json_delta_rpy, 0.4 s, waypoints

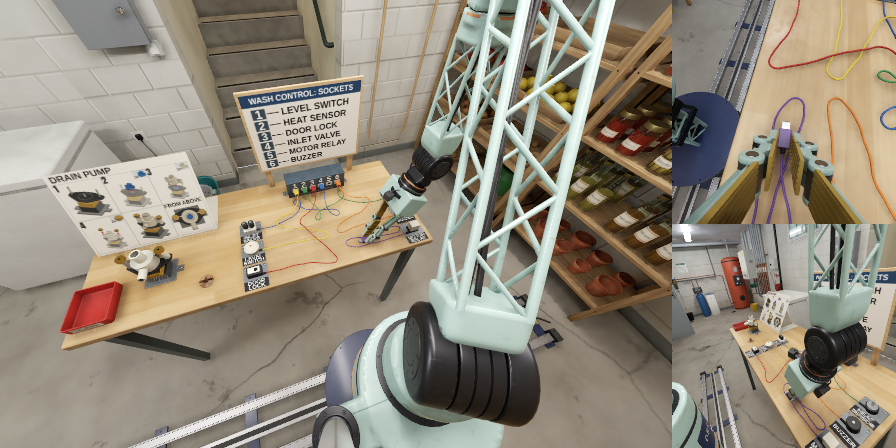R 457 -77 32, -3 47 -88, 100 5 -1, 17. Camera 50 188 745, 56 -18 -81, -30 -95 0

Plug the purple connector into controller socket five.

{"arm": {"position": {"x": 11.2, "y": 3.0, "z": 48.1}, "rotation": {"roll": 0.0, "pitch": -0.1, "yaw": -8.4}, "grip": 0.00}}
